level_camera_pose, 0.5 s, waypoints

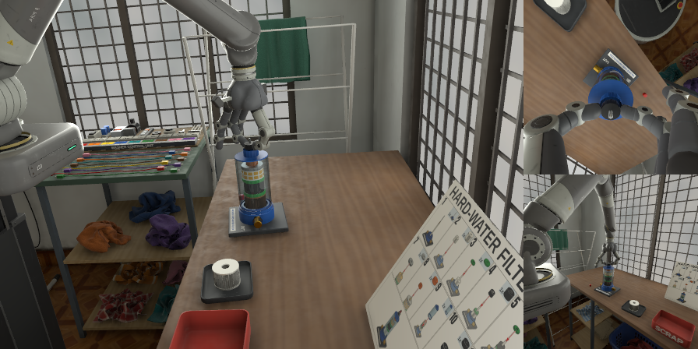R -59 378 1108, 0 100 0, -66 0 75, 28, tips 0 -27 157, 30 95 176, 0 24 160, -30 95 177. Base. Camera 1437, -3 38 92, 100 8 0
R485594527500600500434500575028t500500500i500500500m500500500r500500500 B500500500

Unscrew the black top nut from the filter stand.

R485594527500600500531500595033t500497500i500508496m500503499r500509495
